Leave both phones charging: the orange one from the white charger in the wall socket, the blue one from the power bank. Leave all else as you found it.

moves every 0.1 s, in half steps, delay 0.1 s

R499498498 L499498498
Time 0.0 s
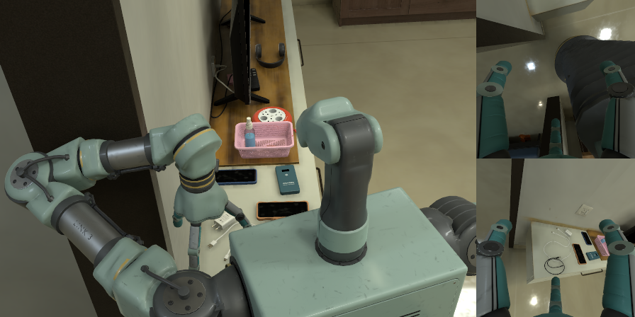C539 R547735473416538540544503590142t500418647i571541647m429541647e656697416 L471691429500600500596500529142t500582647i571459647m429459647e404650428

B500498502
B499492506
B498484512
B497476517
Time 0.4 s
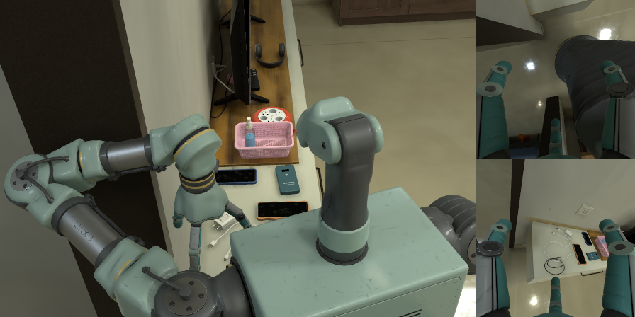C539 R547735474416538539543502590142t500418647i571541647m429541647e657697418 L472691429500600500595500530142t500582647i571459647m429459647e405650428

R506498498 B496469523
B496461529
B496455534
B495449538
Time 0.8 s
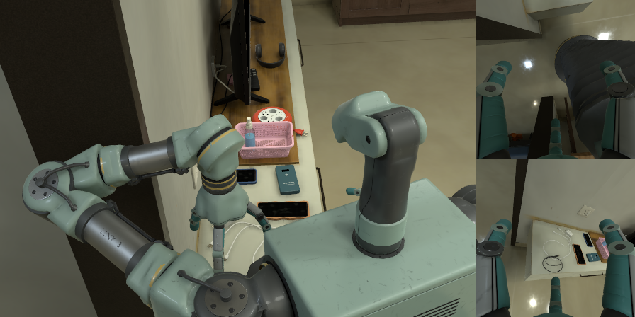C539 R554735478413538532536502593142t500418647i571541647m429541647e666697429 L482691427500600500593500537142t500582647i571459647m429459647e414650422

L502498499 B495444541
B495439545
B494436548
B494434550
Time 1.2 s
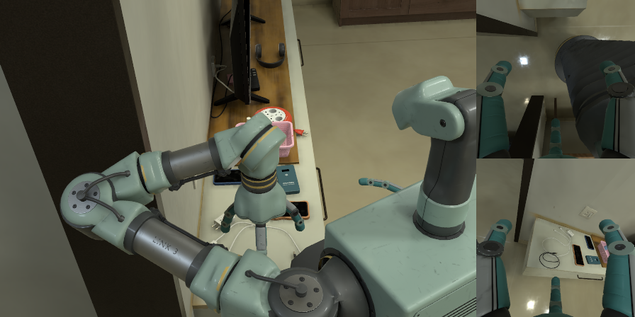C539 R565735486410538521524503597142t500418647i571541647m429541647e681697451 L500691427500600500587500549142t500582647i571459647m429459647e432650413

B494432551
B494431551
B494431551
B495432550
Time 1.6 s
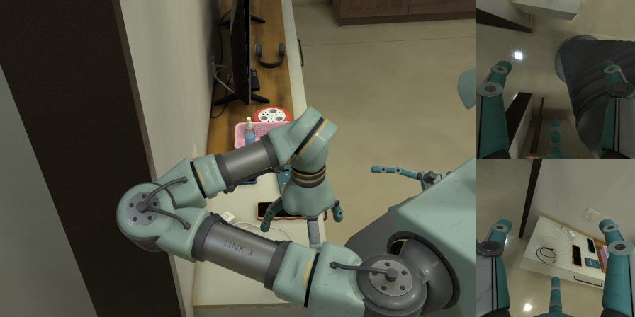C539 R576735498408538507509503600142t500418647i571541647m429541647e696697481 L521691430500600500579500562142t500582647i571459647m429459647e455650406

B495434549
B494437547
B494441544
B495446541
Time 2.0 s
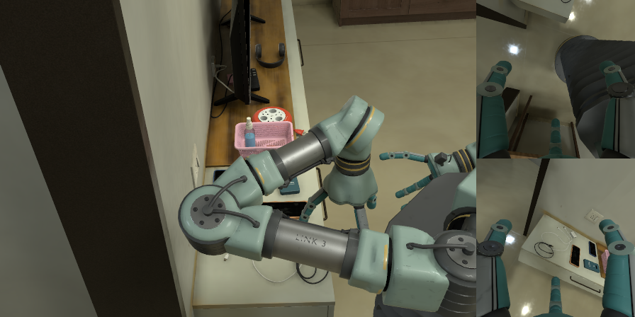C539 R584736511408538494494503600142t500418647i571541647m429541647e706697511 L540691436500600500569500572142t500582647i571459647m429459647e479650402

B496451537
B496457532
B496464526
B497472521
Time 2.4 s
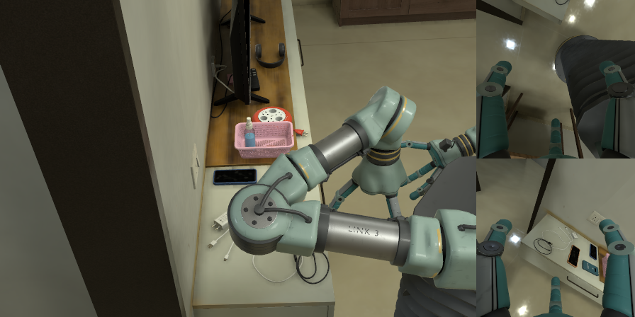C539 R589736521409538484484503599142t500418647i571541647m429541647e710697535 L553691441500600500561500579142t500582647i571459647m429459647e497650401

B498479516
B498487510
B499494504
B501496503
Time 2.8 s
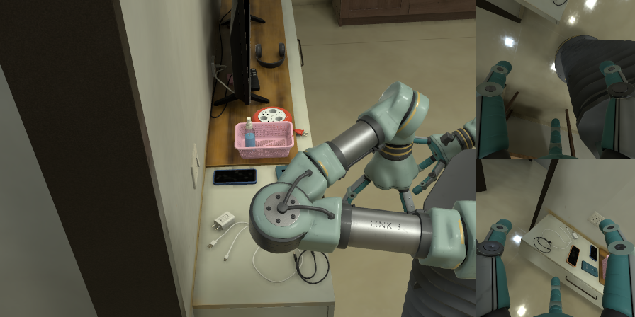C539 R591736525410538480480503598142t500418647i571541647m429541647e711697546 L558691444500600500558500582142t500582647i571459647m429459647e505650401

B504490508
B507481514
B510472519
B513465524
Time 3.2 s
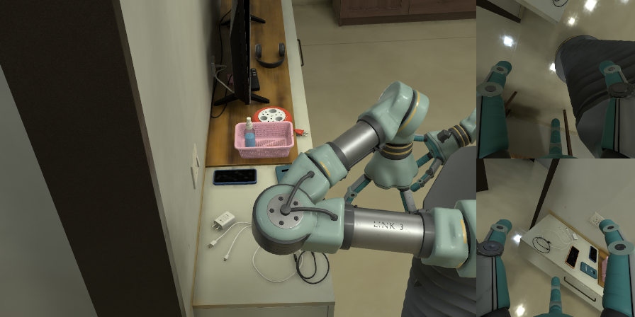C539 R589735528410538478477502597142t500418647i571541647m429541647e710697552 L558691446500600500555500583142t500582647i571459647m429459647e507650403

B516458530
B519452535
B521447538
B523443541
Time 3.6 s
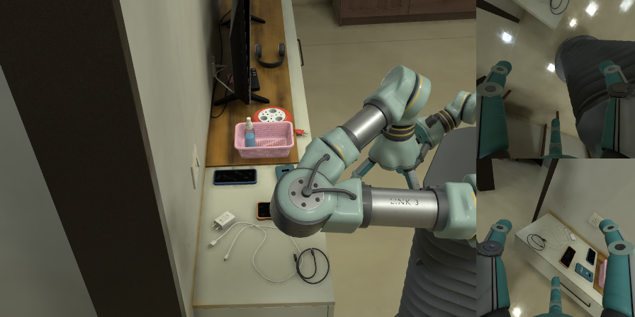C539 R585735544413538470468502595142t500418647i571541647m429541647e704697576 L562691459500600500547500588142t500582647i571459647m429459647e514650410

B524439544
B526436547
B527435548
B527434548
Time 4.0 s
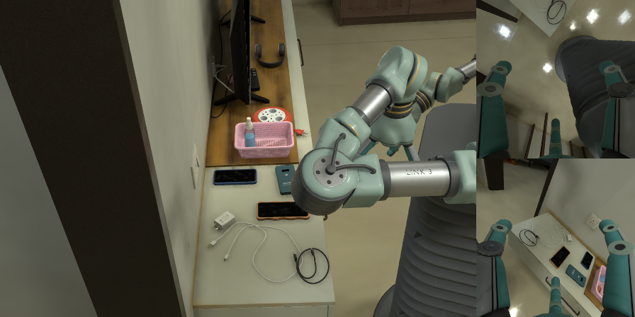C539 R577735564417538458456503590142t500418647i571541647m429541647e690697611 L565691477500600500535500594142t500582647i571459647m429459647e524650422

B526434548
B526435547
B525437546
B524440544
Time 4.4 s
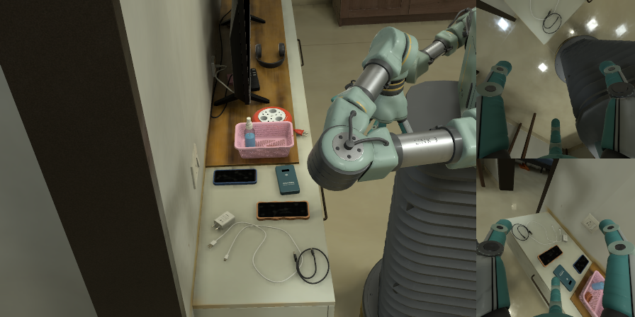C539 R565735584424538447443503582142t500418647i571541647m429541647e670697647 L566691497500600500522500598142t500582647i571459647m429459647e533650436

B523444541
B521448537
B518454533
B515461528
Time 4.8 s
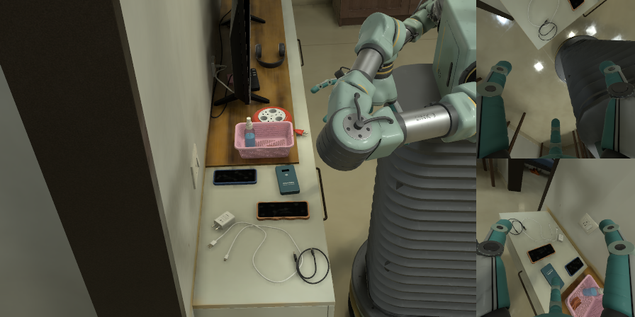C539 R552736600431538438434503575142t500418647i571541647m429541647e649697675 L564691513500600500510500600142t500582647i571459647m429459647e539650448

B512468523
B509475518
B506483513
B503491507
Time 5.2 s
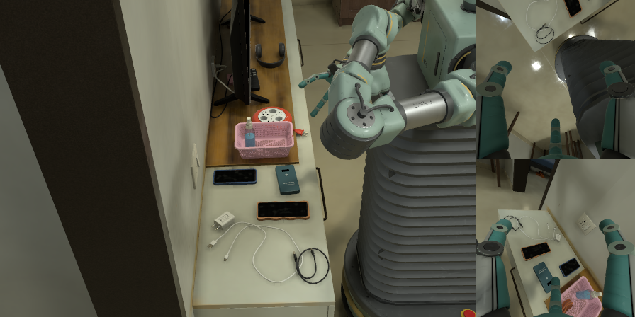C539 R545736607435538434429503571142t500418647i571541647m429541647e635697691 L562691521500600500503500600142t500582647i571459647m429459647e541650456

hold
hold
hold
hold
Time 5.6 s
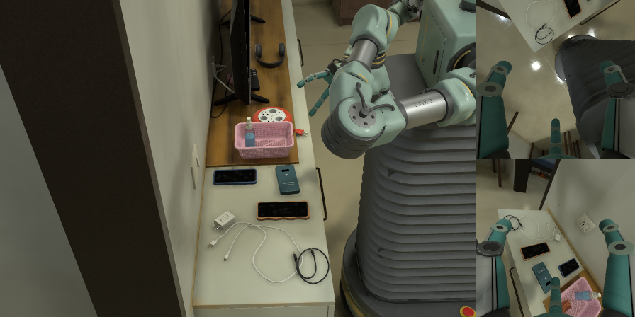C539 R544735607436538433429503570142t500418647i571541647m429541647e633697693 L562691522500600500502500600142t500582647i571459647m429459647e542650457

hold
hold
hold
hold
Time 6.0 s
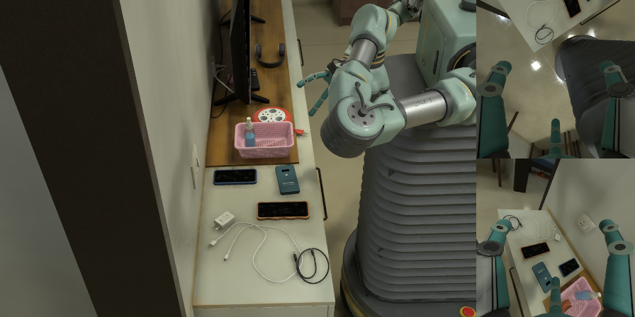C539 R544736608436538433429503570142t500418647i571541647m429541647e633697693 L562691522500600500502500600142t500582647i571459647m429459647e542650458

hold
R500500500
R493504504502502501500
R481510508506504505500
R470516511510504505500
R459524516512506507500
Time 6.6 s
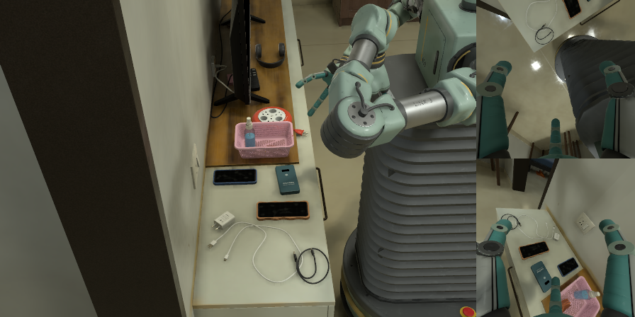C539 R543736609435538434429501571142t500418647i571541647m429541647e632698693 L562691522500600500503500600142t500582647i571459647m429459647e542650458

R448532520515508508500e480546477
R437538521519508509500e478558469
R426542518522508510500e468566462
R417544515524506510500e456568457
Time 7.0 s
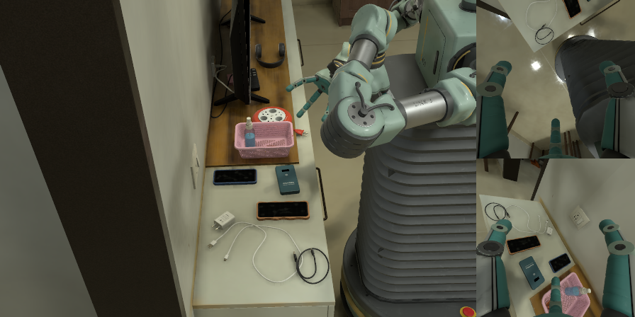C539 R534742612430541441433492573142t500418647i571541647m429541647e629705689 L562691522500600500502500600142t500582647i571459647m429459647e542650458

R409548509526506509500e443572450
R401548498527502507500e431572443
R395546485529500506500e416570435
R389542473530496503500e403564427
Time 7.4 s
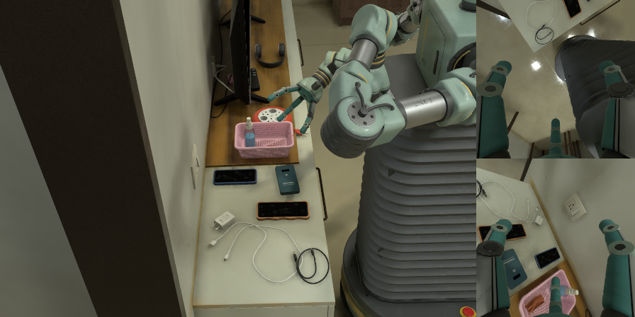C539 R518751615426545449436477573142t500418647i571541647m429541647e621717681 L562691522500600500502500600142t500582647i571459647m429459647e542650458

R385536457531490505500e390554420
R382526441532486503500e378542413
R383514424534480502500e368528408
R385500409537476504500e360512402
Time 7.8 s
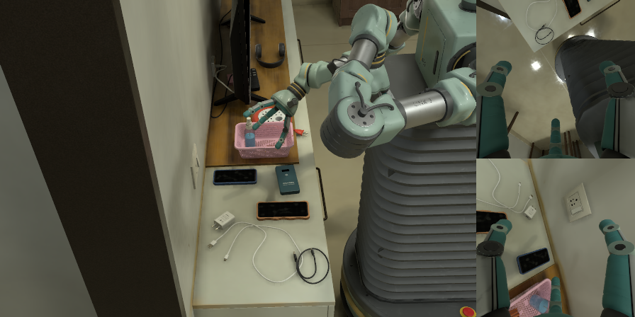C539 R497759608427552455433462564142t500418647i571541647m429541647e602727668 L562691522500600500502500600142t500582647i571459647m429459647e542650458

R387486396539470503500e357494399
R396474389540466503500e358478394
R408468390546462499500e361460391
R429472396553456495500e370444393
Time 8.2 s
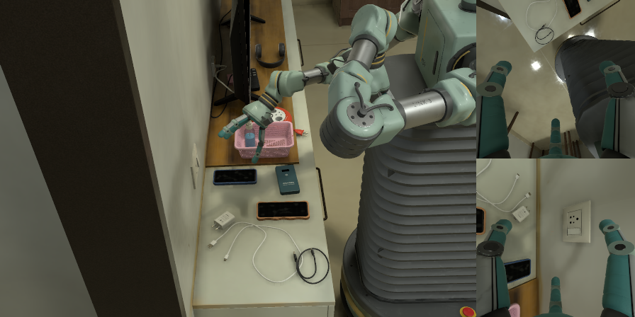C539 R477758591434561456425449542142t500418647i571541647m429541647e578728650 L562691522500600500502500600142t500582647i571459647m429459647e542650458

R453480414557450487500e382434400
R477488436557446483500e400430411
R495488456552446480500e418432420
R506484471548448479500e431432429
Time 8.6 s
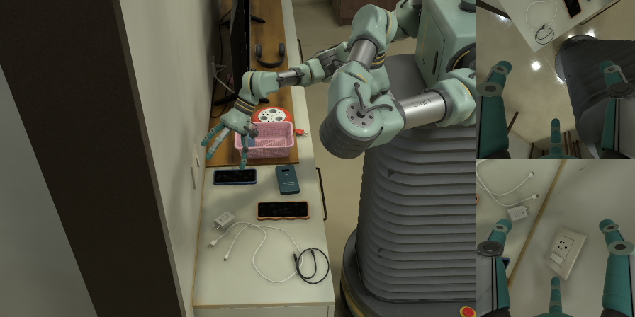C539 R467756575451578461415447500142t500418647i571541647m429541647e557718633 L562691522500600500503500600142t500582647i571459647m429459647e541650458

R513480480544450479500e441434434
R515476487540454482500e447436441
R516472491535458483500e459444446
R513468494531462484500
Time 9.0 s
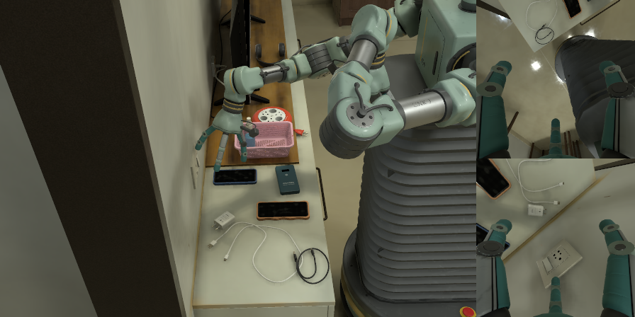C539 R469754571472592473416463460142t500418647i571541647m429541647e546706622 L562691522500600500503500600142t500582647i571459647m429459647e541650458

R513470496525466486500
R510472499520472490500
R511476501515478493500
R507482502511486495500
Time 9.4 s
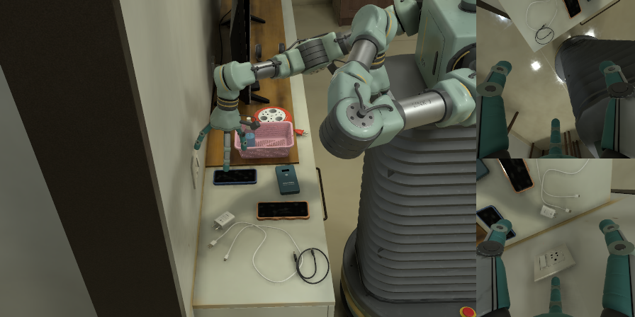C539 R471749570484597484425478438142t500418647i571541647m429541647e541698615 L562691522500600500502500600142t500582647i571459647m429459647e541650458

R506488500505492496500
hold
hold
hold
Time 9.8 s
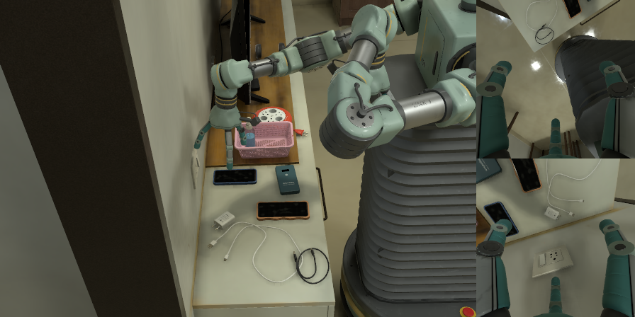C539 R472747570488599488429483432142t500418647i571541647m429541647e540696613 L562691522500600500503500600142t500582647i571459647m429459647e541650458

hold
hold
R505494503
hold
R505494503
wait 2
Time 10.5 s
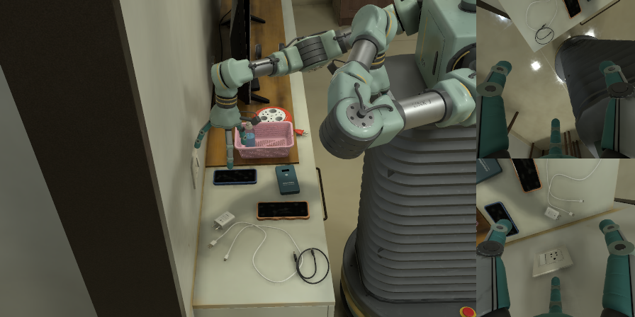C539 R472747570488598488429483432142t500418647i571541647m429541647e540696613 L562691522500600500502500600142t500582647i571459647m429459647e541650458

Rt500502500i497498500m503498500
Rt500506501i492496502m508496502
Rt500525506i480489505m520489505
Rt500538507i480488504m520488504
Rt500538504i483490502m517490502
Rt500536499i488493500m512493500
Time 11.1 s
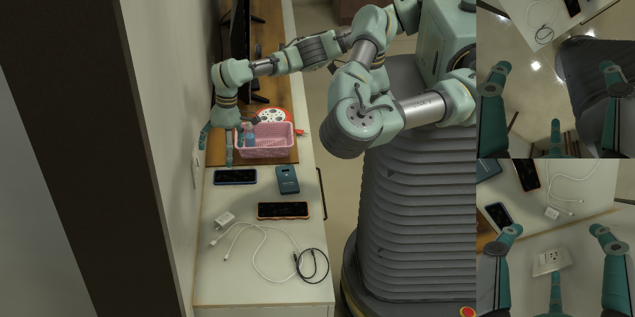C539 R472747570488598488429483432108t500441652i555532651m445532651e540696613 L562691522500600500502500600142t500582647i571459647m429459647e541650458

Rt500525496i490494498m510494498
Rt500519495i491495498m509495498
Rt500511495i492496497m508496497
Ri494496497m506496497
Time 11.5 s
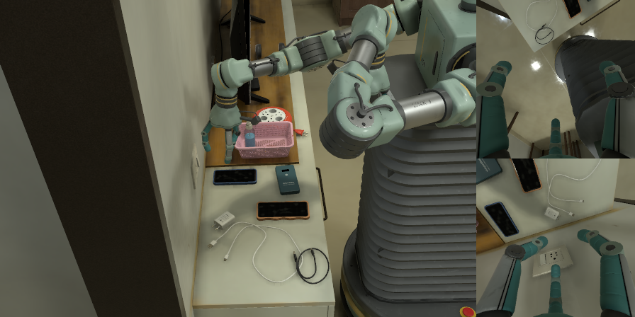C539 R472747570488598488429483432060t500479650i540523650m460523650e540696613 L562691522500600500502500600142t500582647i571459647m429459647e541650458

hold
Ri498499499
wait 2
R502502501 L502504501
R502512501e498512494 L502512501e501516498
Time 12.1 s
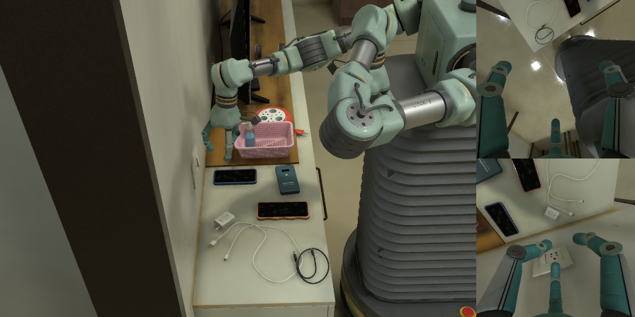C539 R472747570488598488429483432047t500485647i534520647m466519647e540696613 L562691522500600500502500600142t500582647i571459647m429459647e541650458

R504524501e499526496 L502526501e501530498
R505538503e499540496 L502538501e501542498
R503546503e500544494 L502546501e501550498
R502552501e500546494 L502552501e501552498
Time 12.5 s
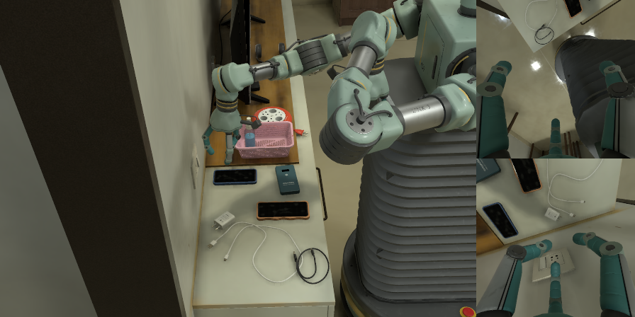C539 R472751570488598488429483432047t500485647i534520647m466519647e540700613 L562695522500600500503500600142t500582647i571459647m429459647e541654458

R502552501e500548492 L502552501e501554498
R502550501e498548494 L502550501e501552498
R502546501e498548494 L502548501e501552498
R502546501e498548494 L502548501e501552498
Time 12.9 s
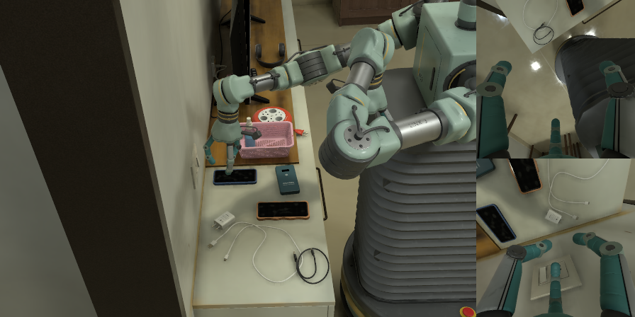C539 R472761571488598488429483432047t500485647i534520647m466519647e540709613 L562705522500600500502500600142t500582647i571459647m429459647e541663458

R502544501e499546496 L502546501e501550498
R504546501e498546494 L502546501e501550498
R504542501e499544496 L502542501e501546498
R502540501e499544496 L502542501e501546498
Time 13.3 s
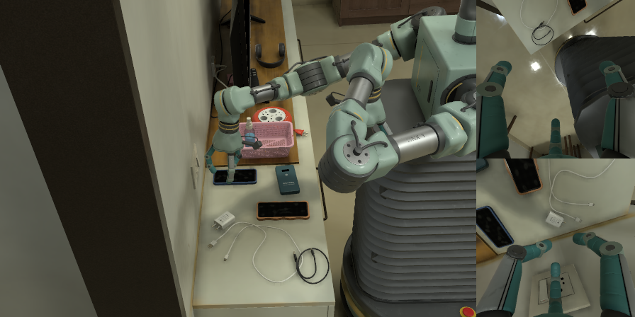C539 R472770571488598488429483432047t500485647i534520647m466519647e540717613 L562714522500600500503500600142t500582647i571459647m429459647e541672458

R502544501e498546494 L502544501e501548498
R502544501e498546494 L502546501e501550498
R502546501e498546494 L502548501e501550498
R502544501e499546496 L502546501e501550498
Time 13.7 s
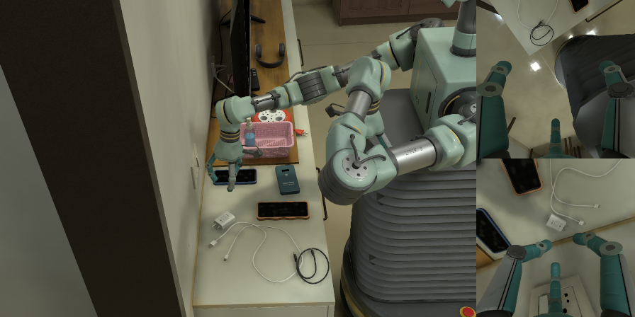C539 R472778571488598488429483432047t500485647i534520647m466519647e540726613 L562722522500600500502500600142t500582647i571459647m429459647e541680458

R502544501e499546496 L502544501e501550498
R502544501e499546496 L502544501e501548498
R502546501e498546494 L502546501e501550498
R502546501e498546494 L501546502e501550498
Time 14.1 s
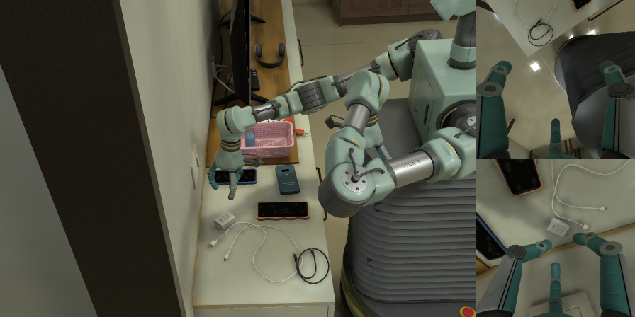C539 R472787571488598488429483432047t500485647i534520647m466519647e540734613 L562731522500600500502500600142t500582647i571459647m429459647e541689458

R502546501e498546494 L501546502e501550498
R502544501e499546496 L502544501e501548498
R502540501e497544497 L502540501e501546498
R502532501e497542497 L502532501e502542499
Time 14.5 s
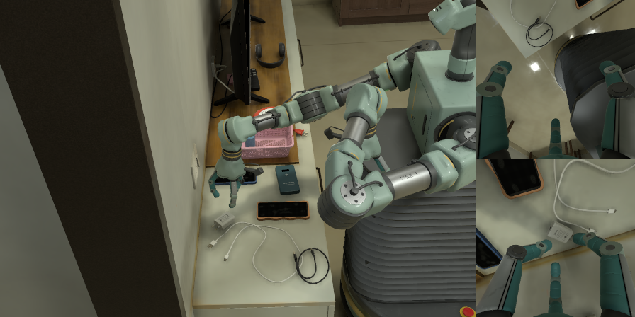C539 R472795571488598488429483432047t500485647i534520647m466519647e540743613 L562739522500600500502500600142t500582647i571459647m429459647e541698458

R502520501e497530497 L502522501e502530499
Re497514497
L502502501
hold
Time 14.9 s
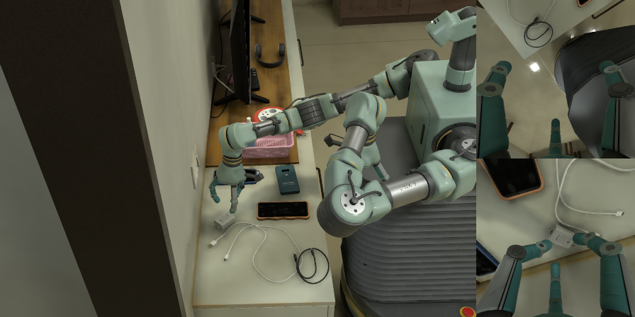C539 R472800571488598488429483432047t500485647i534520647m466519647e540749613 L562744522500600500503500600142t500582647i571459647m429459647e542703458

hold
hold
hold
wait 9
R502518501
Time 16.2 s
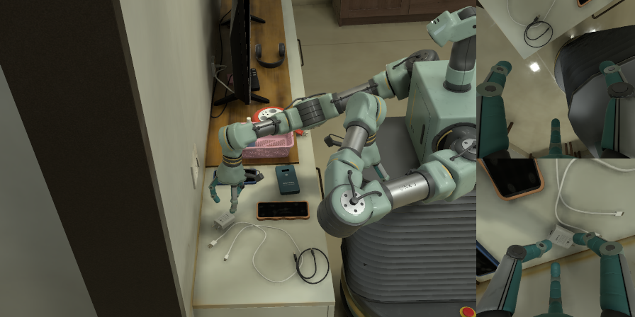C539 R472800571488598488429483432047t500485647i534520647m466519647e540749613 L562744522500600500502500600142t500582647i571459647m429459647e542703458

R505538503
R505558503500498500500
R503564503
R502556499
